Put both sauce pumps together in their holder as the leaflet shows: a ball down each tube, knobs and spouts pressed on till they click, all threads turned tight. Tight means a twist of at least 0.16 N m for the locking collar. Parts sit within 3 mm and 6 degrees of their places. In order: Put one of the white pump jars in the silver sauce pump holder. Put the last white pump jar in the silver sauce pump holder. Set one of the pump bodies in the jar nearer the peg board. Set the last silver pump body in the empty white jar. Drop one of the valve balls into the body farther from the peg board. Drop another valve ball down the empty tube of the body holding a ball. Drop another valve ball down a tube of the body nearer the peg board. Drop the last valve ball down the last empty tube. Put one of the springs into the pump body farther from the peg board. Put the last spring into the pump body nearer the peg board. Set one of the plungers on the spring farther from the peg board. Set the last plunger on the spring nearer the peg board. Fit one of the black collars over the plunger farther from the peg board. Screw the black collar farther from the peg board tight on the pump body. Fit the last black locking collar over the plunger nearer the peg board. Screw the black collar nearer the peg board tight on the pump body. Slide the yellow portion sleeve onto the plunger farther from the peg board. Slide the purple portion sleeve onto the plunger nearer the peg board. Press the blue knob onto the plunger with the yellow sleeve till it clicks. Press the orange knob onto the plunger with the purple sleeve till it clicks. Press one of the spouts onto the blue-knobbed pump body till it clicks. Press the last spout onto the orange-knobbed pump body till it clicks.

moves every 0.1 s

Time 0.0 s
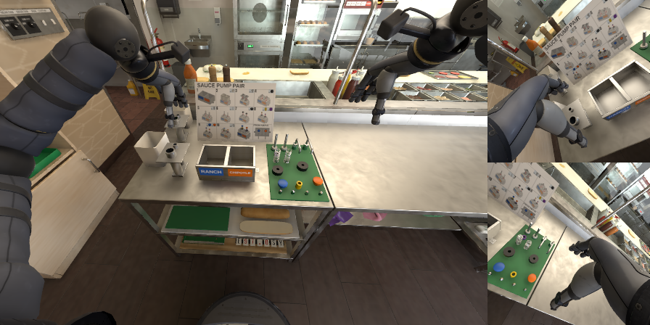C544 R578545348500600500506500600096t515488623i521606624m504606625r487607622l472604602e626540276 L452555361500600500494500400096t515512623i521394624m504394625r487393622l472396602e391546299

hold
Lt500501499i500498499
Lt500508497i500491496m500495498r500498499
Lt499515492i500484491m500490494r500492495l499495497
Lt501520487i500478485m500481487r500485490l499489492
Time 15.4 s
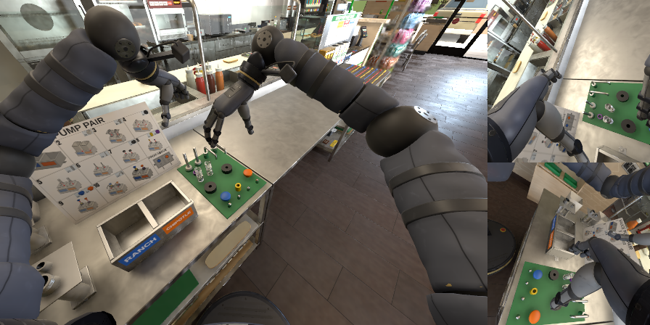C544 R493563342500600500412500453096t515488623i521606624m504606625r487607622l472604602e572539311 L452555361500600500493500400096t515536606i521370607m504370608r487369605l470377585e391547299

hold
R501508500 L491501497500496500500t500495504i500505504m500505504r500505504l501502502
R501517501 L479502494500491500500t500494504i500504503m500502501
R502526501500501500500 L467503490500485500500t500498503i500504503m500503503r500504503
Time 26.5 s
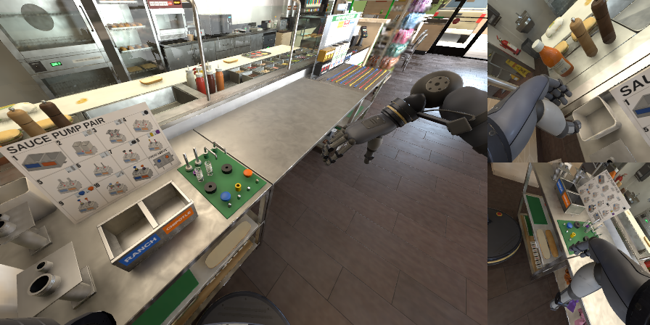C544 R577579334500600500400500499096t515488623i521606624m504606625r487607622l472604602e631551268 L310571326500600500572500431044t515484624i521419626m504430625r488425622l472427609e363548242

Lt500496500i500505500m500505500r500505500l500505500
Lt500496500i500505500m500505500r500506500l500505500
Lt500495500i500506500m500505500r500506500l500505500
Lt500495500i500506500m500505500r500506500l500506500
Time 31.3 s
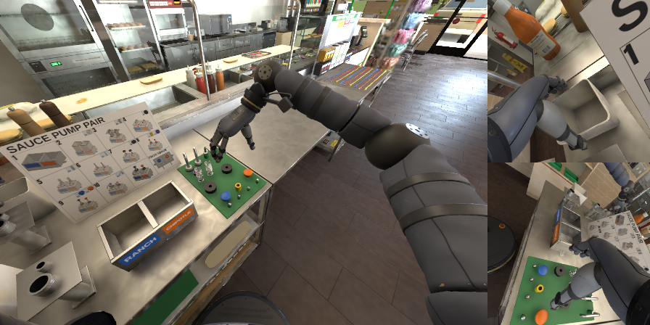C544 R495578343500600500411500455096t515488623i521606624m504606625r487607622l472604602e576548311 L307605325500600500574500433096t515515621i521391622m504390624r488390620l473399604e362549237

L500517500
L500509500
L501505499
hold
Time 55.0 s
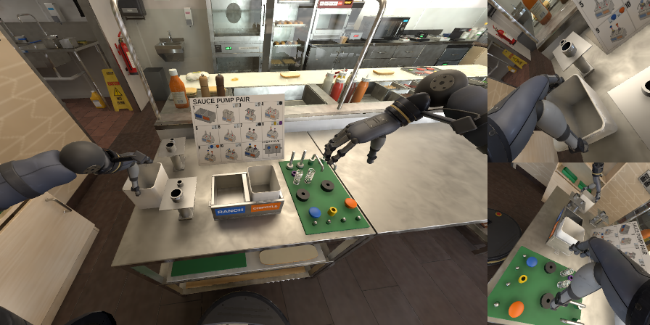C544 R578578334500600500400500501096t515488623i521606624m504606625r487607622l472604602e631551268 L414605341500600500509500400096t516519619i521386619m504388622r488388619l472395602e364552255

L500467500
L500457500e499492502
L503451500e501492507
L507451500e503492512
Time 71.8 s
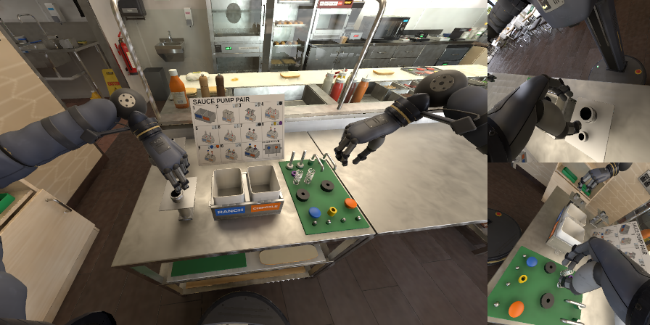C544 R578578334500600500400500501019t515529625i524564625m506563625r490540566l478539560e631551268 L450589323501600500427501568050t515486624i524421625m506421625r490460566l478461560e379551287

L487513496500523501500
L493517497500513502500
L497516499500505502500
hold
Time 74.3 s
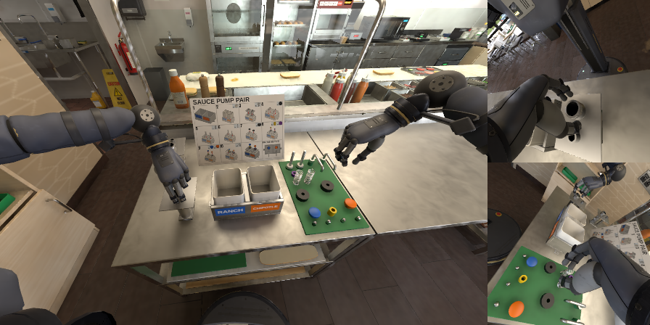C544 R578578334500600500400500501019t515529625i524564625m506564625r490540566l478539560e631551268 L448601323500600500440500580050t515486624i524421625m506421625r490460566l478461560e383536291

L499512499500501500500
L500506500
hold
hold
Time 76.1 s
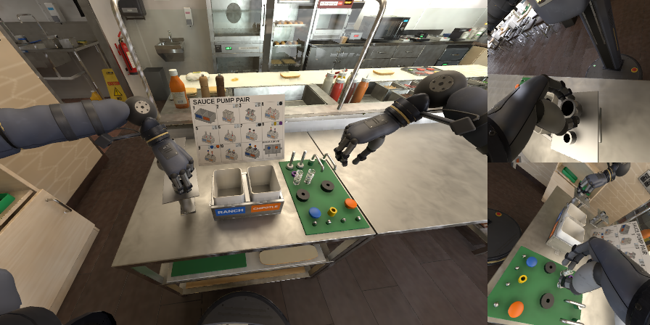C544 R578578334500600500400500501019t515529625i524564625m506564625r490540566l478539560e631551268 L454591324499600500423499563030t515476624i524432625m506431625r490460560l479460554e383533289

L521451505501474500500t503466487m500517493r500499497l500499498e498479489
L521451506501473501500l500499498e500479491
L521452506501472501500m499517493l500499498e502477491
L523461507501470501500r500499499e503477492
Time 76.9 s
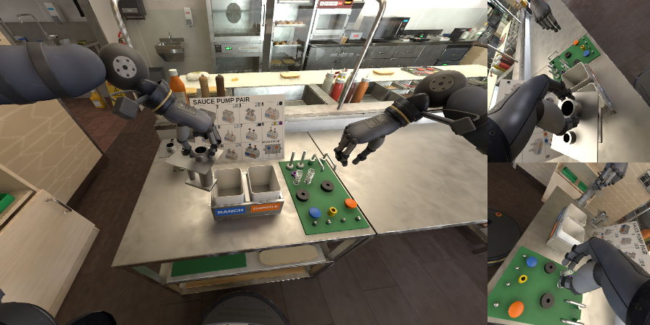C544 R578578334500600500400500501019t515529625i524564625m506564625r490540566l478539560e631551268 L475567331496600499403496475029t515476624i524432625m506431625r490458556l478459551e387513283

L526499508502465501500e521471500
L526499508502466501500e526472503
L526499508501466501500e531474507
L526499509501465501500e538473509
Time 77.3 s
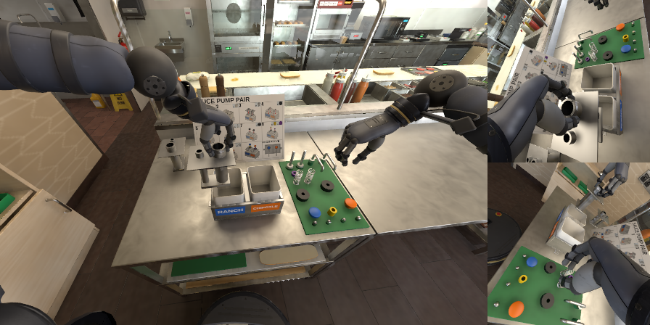C544 R578578334500600500400500501019t515529625i524564625m506564625r490540566l478539560e631551268 L486567334495600497429495430029t515476624i524432625m506431625r490458556l478458551e398501284

L526498509502465501500e547469507
L526498508502465502500e550475509
L527498508501465502500
L527499508501465501500
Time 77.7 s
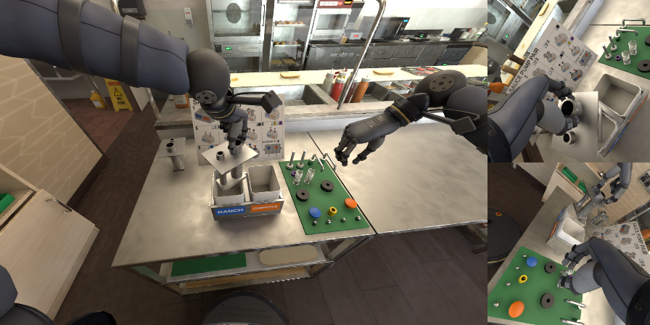C544 R578578334500600500400500501019t515529625i524564625m506564625r490540566l478539560e631551268 L498567338494600496474495404029t515476624i524432625m506431625r490458556l478458551e419490288

L526498509502465501500e557489508
L525498508501466501500e550503516
L525499508501466501500e545515523
L524499508501467501500e546518520
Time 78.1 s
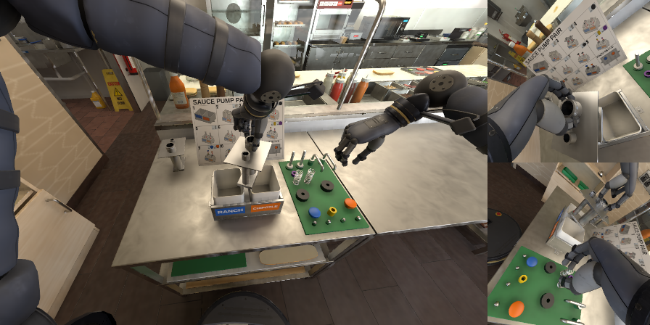C544 R578578334500600500400500501019t515529625i524564625m506564625r490540566l478539560e631551268 L509567342495600495527496404029t515476624i524432625m506431625r490458556l478458551e442491295

L524499507501468501500e548515512
L520499505501474501500e540516510
L514501503500482501500e525518511
L507501502500489500500e513514509
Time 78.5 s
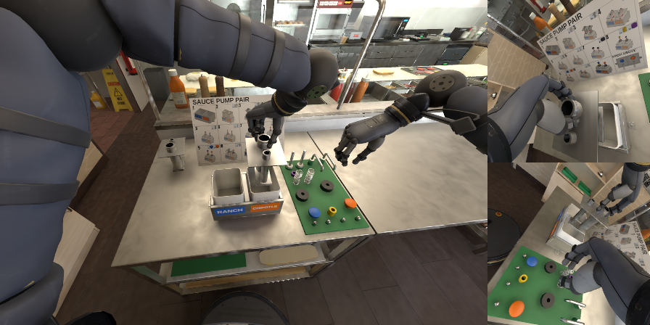C544 R578578334500600500400500501019t515529625i524564625m506564625r490540566l478539560e631551268 L517568344496600494558497419029t515476624i524432625m506431625r490458556l478458551e458498300

hold
hold
hold
hold
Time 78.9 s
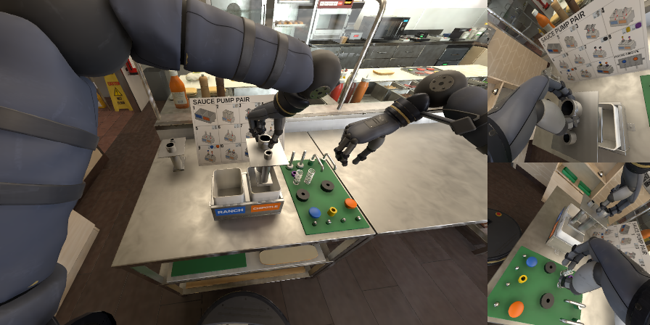C544 R578578334500600500400500501019t515529625i524564625m506564625r490540566l478539560e631551268 L517568344496600494560498420029t515476624i524432625m506431625r490458556l478458551e460500301

hold
hold
L499498500499500500500
hold
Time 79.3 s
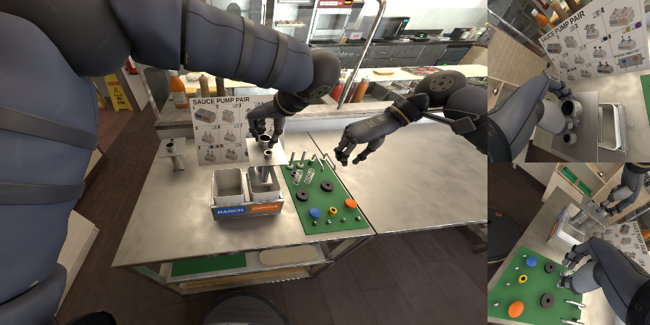C544 R578578334500600500400500501019t515529625i524564625m506564625r490540566l478539560e631551268 L517568344496600494560497420029t515476624i524432625m506431625r490458556l478458551e459500301

hold
L500505500500498500500e500508506
L500513500501496500500e499516512
L500522501e498524517
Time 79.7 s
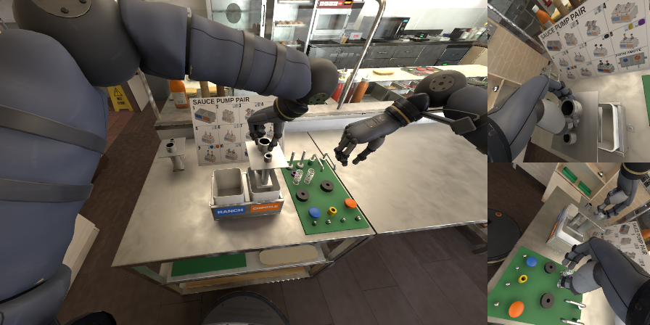C544 R578578334500600500400500501019t515529625i524564625m506564625r490540566l478539560e631551268 L517572344496600495562498422029t515476624i524432625m506431625r490458556l478458551e459503304

L500528501e496530519
L500534500t504467488r500499500e496535520
L500536499e496538519
L500534499e496538516
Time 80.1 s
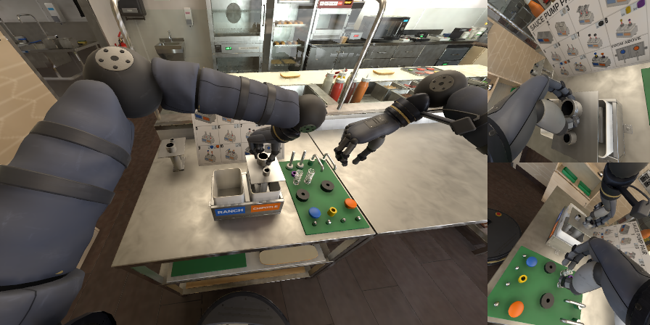C544 R578578334500600500400500501019t515529625i524564625m506564625r490540566l478539560e631551268 L517588344496600494563498422029t515476624i524432625m506431625r490457556l478458551e458518312

L500529499e497536513
L500521499t504468489i498516496m499516494e497525508
L500514499e498517505
L500509499e499511503
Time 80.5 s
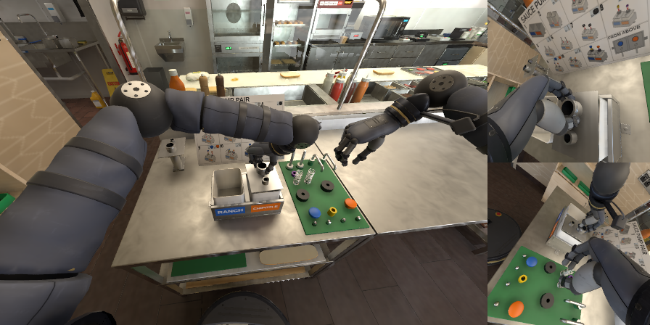C544 R578578334500600500400500501019t515529625i524564625m506564625r490540566l478539560e631551268 L517597344496600494563498422029t516476624i524432626m505431625r490457556l478458551e457531316

L500507499t503470490m500515494e500505501
L500504499t503471490i498515496
Lt502472491i498514496m500514495
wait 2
L499500500t501485496i499507498m500507497
Lt501500500i500501500m500501500
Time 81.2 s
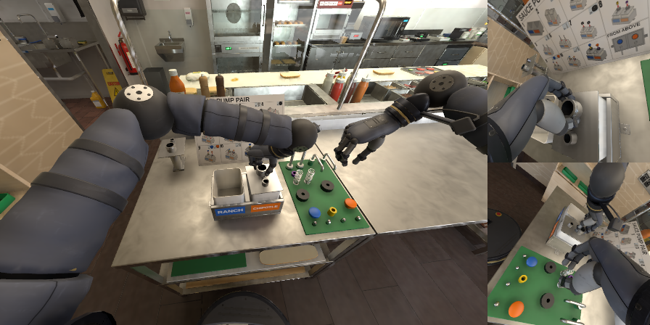C544 R578578334500600500400500501019t515529625i524564625m506564625r490540566l478539560e631551268 L517599345496600495563498422031t516477624i524431626m506431626r490457556l478458551e457532317

Lt500501500i500498500m500498500
L500499499t500502500i500497500m500497500
Lt500503500i500496500m500496500
Lt500507500i500493500m500493500r500501502l500501501
Lt500508500i500492500m500492500r500501504l501503503
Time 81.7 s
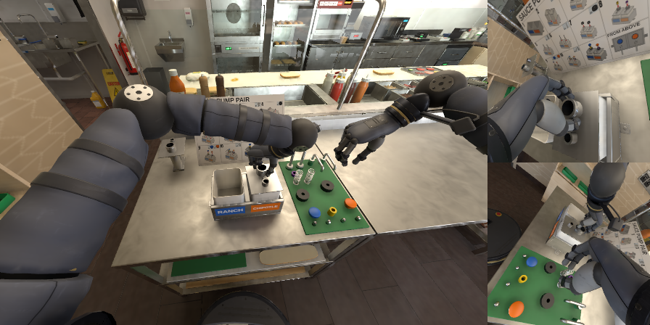C544 R578578334500600500400500501019t515529625i524564625m506564625r490540566l478539560e631551268 L517599344496600494563498422040t516481625i524427626m506426626r490457556l478458551e457532317

Lt500505500l500501504
Lr500501506l501501503
L500498500l501501506
L499489500r500501505
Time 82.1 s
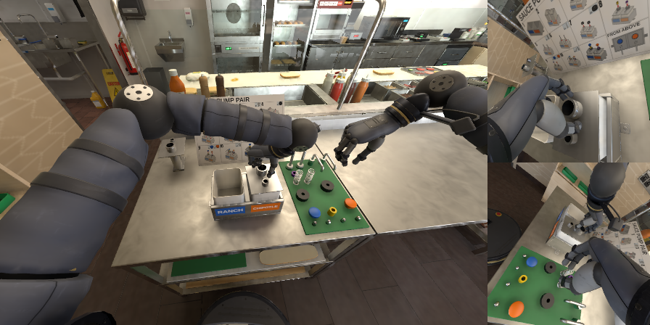C544 R578578334500600500400500501019t515529625i524564625m506564625r490540566l478539560e631551268 L517598344496600494563498422051t516486625i524421626m506420626r490459563l478461556e457532317

L496480501500499499500r500501503
L484476506501495499500t499500500r500500502
L470477512501492500500r500500501
L458486516500490500500e470490499
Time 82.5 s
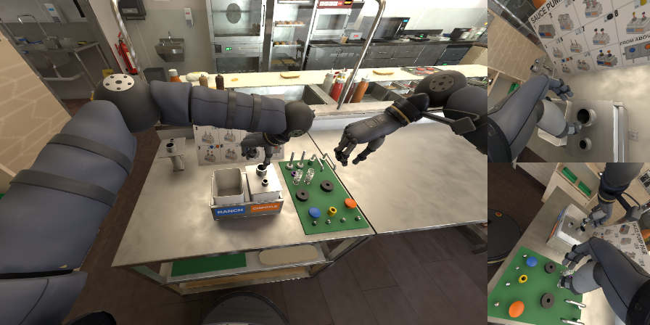C544 R578578334500600500400500501019t515529625i524564625m506564625r490540566l478539560e631551268 L510589347497600495568498426051t515486625i524421626m506420626r490460566l479461559e450527317

L452495518501488500500
L450500519501487500500e466497498
L450500519501488500500e469491495
L450499519501488500500e471489493
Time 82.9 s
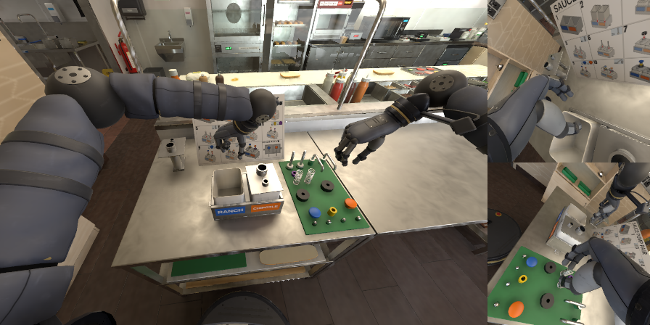C544 R578578334500600500400500501019t515529625i524564625m506564625r490540566l478539560e631551268 L491588354498600496579499438051t515486625i524421626m506420626r490460566l479461559e436524315

L450499519501487500500
L450500519501487500500
L450501520501487501500
L450500520501488501500e477502494
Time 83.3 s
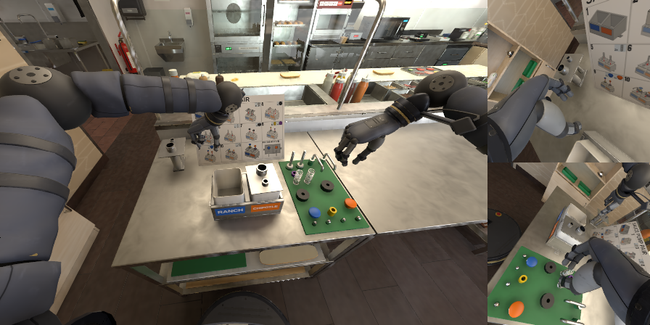C544 R578578334500600500400500501019t515529625i524564625m506564625r490540566l478539560e631551268 L467588364499600497590499457051t515486625i524421626m506420626r490460566l479461559e423525313

L451499519501488500500e478502493
L451499518501487500500e480505494
L450500518501487500500e483505495
L450500519502487500500e485504495
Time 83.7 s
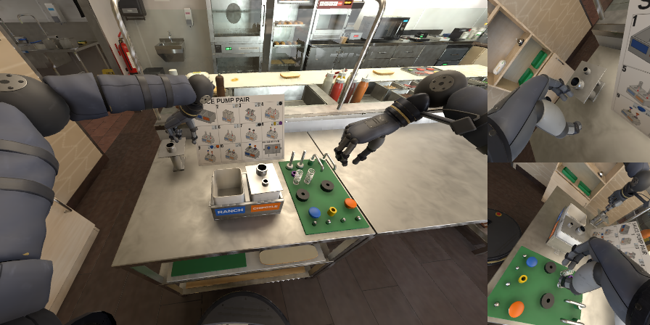C544 R578578334500600500400500501019t515529625i524564625m506564625r490540566l478539560e631551268 L444588373500600498597499475051t515486625i524421626m506420626r490460566l479461559e414526310

L451501519502488501500e489506497
L457507516501489501500e493508499
L466513513501491500500
L481517508501495500500
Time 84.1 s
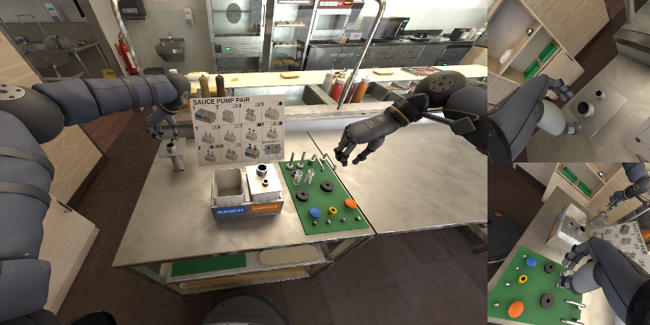C544 R578578334500600500400500501019t515529625i524564625m506564625r490540566l478539560e631551268 L426591380500600500600500492051t515486625i524421626m506420626r490460566l479461559e410530310

L492517503
L498511501
hold
hold
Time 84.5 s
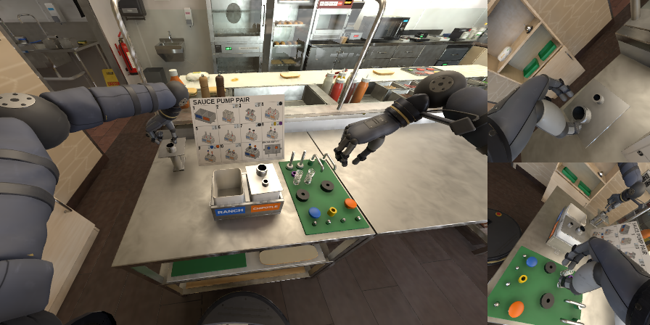C544 R578578334500600500400500501019t515529625i524564625m506564625r490540566l478539560e631551268 L423596381500600500600500493051t515486625i524421626m506420626r490460566l479461559e410533310

hold
hold
L503503501
L506507501
L505513501500501500500
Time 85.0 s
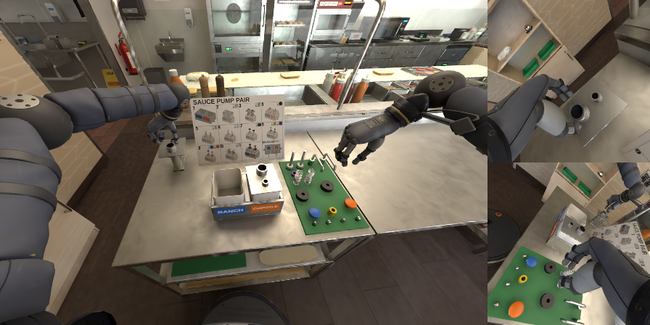C544 R578578334500600500400500501019t515529625i524564625m506564625r490540566l478539560e631551268 L425597382500600500600500493051t515486625i524421626m506420626r490460566l479461559e411534311

L502517501
L500516500
L499513499
L499507500
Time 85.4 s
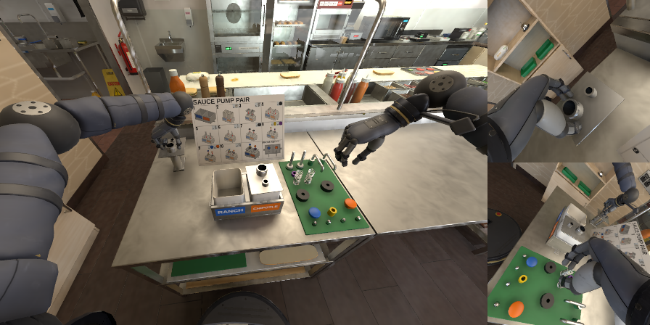C544 R578578334500600500400500501019t515529625i524564625m506564625r490540566l478539560e631551268 L425604382500600500600500492051t515486625i524421626m506420626r490460566l479461559e411537311

L500502500
hold
hold
Lt500496500i499505500m500505500
Lt500488500i499512500m500513500
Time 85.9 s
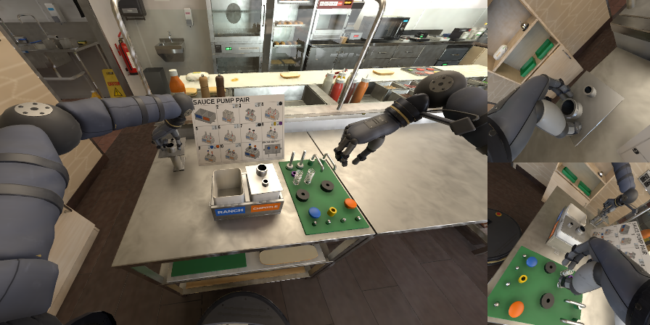C544 R578578334500600500400500501019t515529625i524564625m506564625r490540566l478539560e631551268 L425605382500600500600500492051t515486625i524421626m506420626r490460566l479461559e411538312

Lt500488500i500513500
Lt500488500i500506500
Lt500500499m500502499
Lt501488497i499507498m500507497r500500499l500499499
Lt503476492i498514496m500513494r500500497l500500498
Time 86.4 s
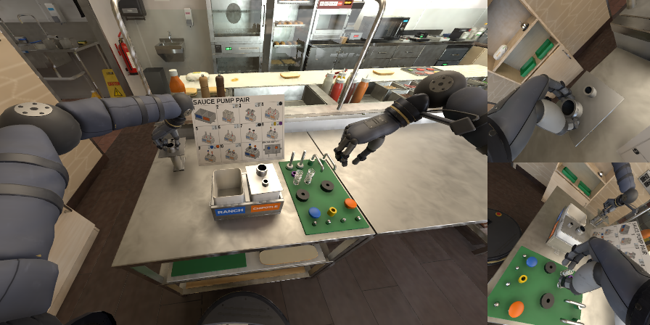C544 R578578334500600500400500501019t515529625i524564625m506564625r490540566l478539560e631551268 L425605382500600500600500492032t515477624i524430626m506431626r490460566l479461559e411537312

Lt504466488i498518494m500517493l501500497
L500498500r500500497l501499497
L500489500i498518494m500517493r500500497l501499497
L500478500e501487498
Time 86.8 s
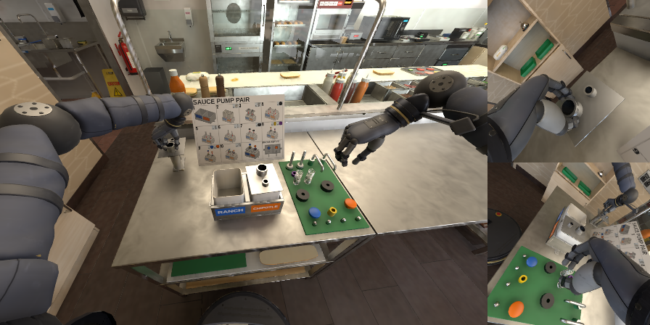C544 R578578334500600500400500501019t515529625i524564625m506564625r490540566l478539560e631551267 L425603382500600500600500492029t515476624i525432625m506432625r490460562l479460556e411537311

L500463499m499517494r500500497l500500498e501480497
L502452498500502500500e499477494
L508453494500511499500r500499497l500500498
L515462489500522499500
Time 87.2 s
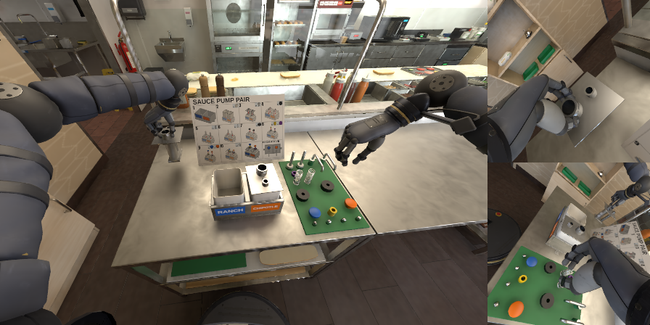C544 R578578334500600500400500501019t515529625i524564625m506564625r490540566l478539560e631551268 L426586381501600500599499485029t515476624i525432625m506432625r490459559l479460553e410527308

L519474487500529498500
L521484485500533497500t503468488i497517495m500515494r500499498l500499499
L523488485500534497500e476492481
L523488484500534498500t503469489i497516495l500499499e479493482
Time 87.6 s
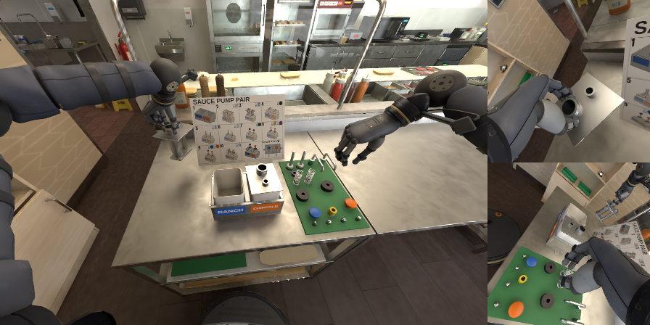C544 R578578334500600500400500501019t515529625i524564625m506564625r490540566l478539560e631551268 L436578374504600499580496441029t515476624i525432625m506432625r490458557l478459552e400523300

L523487484500534498500e479497482
L523487484500534497500t503470489r499499499l500499499e481501484
L523488485500535497500t503471490m500514494e482503485
L523488485500535497500i497516495e484504487
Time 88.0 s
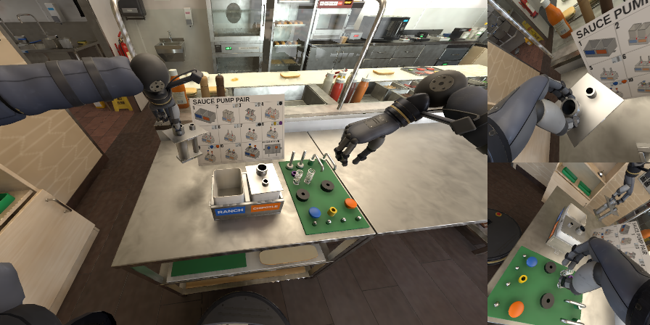C544 R578578334500600500400500501019t515529625i524564625m506564625r490540566l478539560e631551268 L446573368505600496539495408029t515476624i525432625m506432625r490457556l478458551e391522293

L523488485499534497500e487504489
L523488485499534497500m500514495e489506491
L523488484499534497500e491507494
L523490484499534497500e494507497
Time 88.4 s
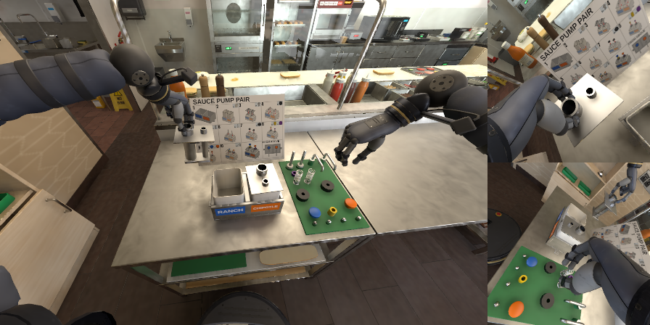C544 R578578334500600500400500501019t515529625i524564625m506564625r490540566l478539560e631551268 L456568361506600492487493401029t515476624i524432625m506432625r489457556l478458551e387525290

L523493485499535496500e497507500
L523496485499535496500e499509503
L523498485500534497500e503510507
L524500485499534497500e506510510
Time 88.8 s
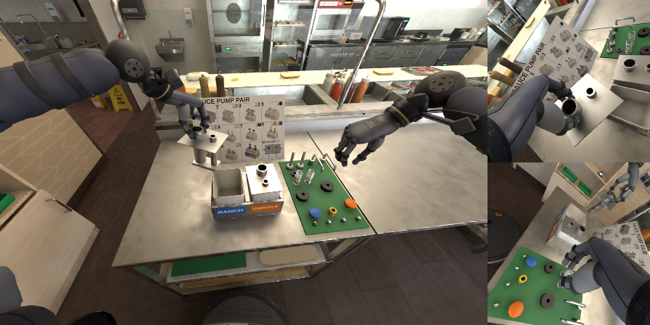C544 R578578334500600500400500501019t515529625i524564625m506564625r490540566l478539560e631551268 L467567354505599490438495422029t515476624i524432625m506432625r489457556l478458551e387528291

L524499485499534497500e509510513
L524499484499535497500e513510516
L523499484499535497500e516511518
L523499485499534497500e519510519
